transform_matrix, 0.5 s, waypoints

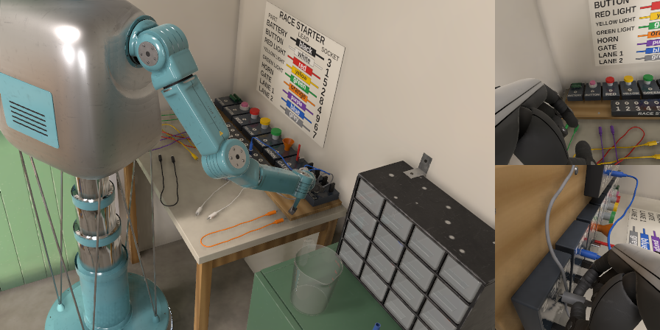R 434 -564 61, 66 -51 -55, 62 79 0, 0, tips 13 36 105, 19 55 108, 7 45 63. L 381 114 297, -4 -50 -86, -100 8 -1, 12, tips 17 -28 107, 17 -66 108, 6 -44 74. Base. Camera -804 -879 994, 74 35 -58, 48 -87 9
right matrix: -0.434 0.617 0.657 0.434 0.344 0.787 -0.512 -0.564 -0.833 0.004 -0.553 0.061; gripper: 0.000; thumb: 0.013 0.036 0.105; index: 0.019 0.055 0.108; middle: 0.007 0.045 0.063
left matrix: -0.075 -0.996 -0.037 0.381 -0.860 0.083 -0.504 0.114 0.505 -0.006 -0.863 0.297; gripper: 0.012; thumb: 0.017 -0.028 0.107; index: 0.017 -0.066 0.108; middle: 0.006 -0.044 0.074
base: 0.000 0.000 0.000

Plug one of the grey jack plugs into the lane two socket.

right matrix: -0.440 0.616 0.653 0.433 0.349 0.788 -0.508 -0.564 -0.827 0.004 -0.562 0.057; thumb: 0.020 0.049 0.098; index: 0.022 0.041 0.098
left matrix: -0.075 -0.997 -0.038 0.382 -0.861 0.083 -0.502 0.113 0.504 -0.005 -0.864 0.297
